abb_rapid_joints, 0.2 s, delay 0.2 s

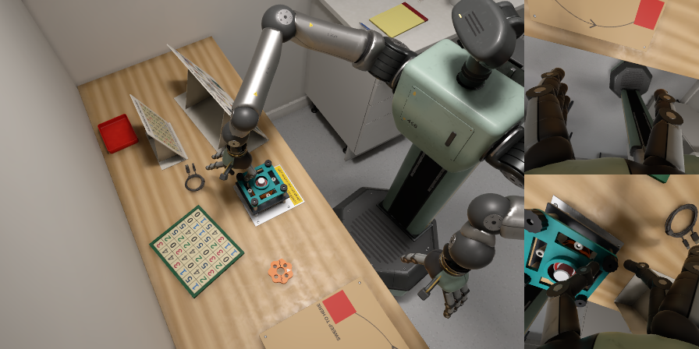R joints 122 39 -136 92 -66 21 -162, 579 -335 120, 2 -5 -100, 49 -87 5, 36, tips 0 -28 145, 23 103 129, 0 26 146, -23 103 129. L joints 151 47 -132 120 -78 36 -118, 440 282 276, 0 0 -100, 0 -100 0, 126, tips 0 76 145, 23 -74 147, 0 -74 147, -23 -74 147. Torso joints 697. Base. Camera 887 263 1222, -29 -43 -86, -80 60 -4
T_ROB_R: MoveAbsJ [122.1,39.4,-136.1,91.9,-65.9,20.6,-162.1], vmax, fine, tool0;
T_ROB_R: g_MoveTo 35.9;
T_ROB_R: Set_thumb [0.0,-27.7,144.9];
T_ROB_R: Set_index [23.0,102.6,129.1];
T_ROB_R: Set_middle [0.0,25.9,146.4];
T_ROB_R: Set_ring [-23.0,103.0,128.6];
T_ROB_L: MoveAbsJ [150.8,47.2,-132.1,120.0,-77.7,35.9,-118.1], vmax, fine, tool0;
T_ROB_L: g_MoveTo 126.1;
T_ROB_L: Set_thumb [0.0,75.7,144.9];
T_ROB_L: Set_index [23.0,-74.1,146.5];
T_ROB_L: Set_middle [0.0,-74.1,146.5];
T_ROB_L: Set_ring [-23.0,-74.1,146.5];
Set_torso [697.0];
Set_base [0.0,0.0,0.0];

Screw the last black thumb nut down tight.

T_ROB_R: MoveAbsJ [122.1,39.4,-136.1,91.9,-65.9,20.6,-161.9], vmax, fine, tool0;
T_ROB_R: g_MoveTo 15.3;
T_ROB_R: Set_thumb [0.0,-20.5,145.0];
T_ROB_R: Set_index [23.0,103.6,128.1];
T_ROB_R: Set_middle [0.0,10.7,146.3];
T_ROB_R: Set_ring [-23.0,103.6,128.0];
Set_base [0.0,0.1,0.0];
